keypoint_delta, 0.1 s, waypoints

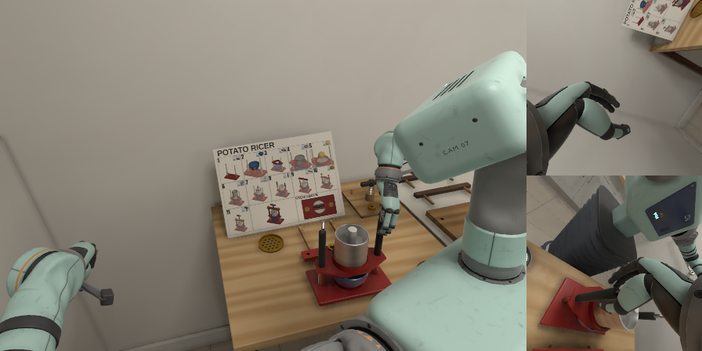R 266 560 678, -19 98 3, -13 0 -99, 31, tips 13 17 104, 18 61 106, 4 61 105. L -381 474 473, -36 90 24, 6 28 -96, 34, tips 12 -16 104, 18 -63 105, 4 -63 105. Base. Camera 745, -3 50 86, 100 7 0

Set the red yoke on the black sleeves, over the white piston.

R500500500499499496500499505t500500500i500500500m500500500 L500500500500501497501498505t500500500i500500500m500500500 B500501500
